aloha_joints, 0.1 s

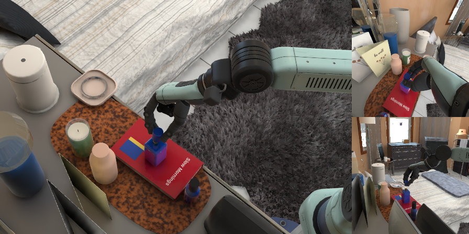R joints -75 -17 -83 94 -9 42 34, 529 -123 142, 29 43 -86, 83 -56 0, 14, tips 22 34 126, 22 64 124, 4 63 125, -10 40 65, -21 39 60. Camera 576 290 931, -9 -49 -87, -100 8 6
[-1.308, -0.303, -1.448, 1.640, -0.164, 0.730, 0.596, 0.15, 0.022, 0.034, 0.126, 0.022, 0.064, 0.124, 0.004, 0.063, 0.125, -0.010, 0.040, 0.065, -0.021, 0.039, 0.060]

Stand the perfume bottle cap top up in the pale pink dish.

[-1.306, -0.301, -1.444, 1.624, -0.161, 0.747, 0.596, 0.00, 0.023, 0.050, 0.121, 0.021, 0.055, 0.121, 0.004, 0.063, 0.125, -0.010, 0.040, 0.065, -0.021, 0.039, 0.060]
